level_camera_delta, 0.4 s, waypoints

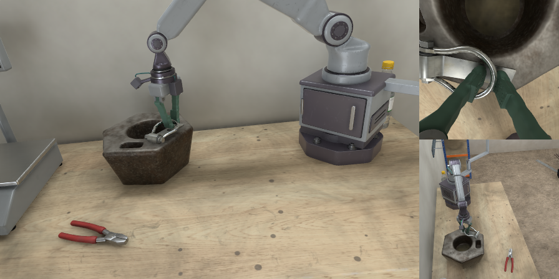R -142 355 786, 0 100 0, 49 0 87, 11. Camera 509, -5 47 88, 99 10 0

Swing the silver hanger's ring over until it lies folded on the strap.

R500495500500500500512
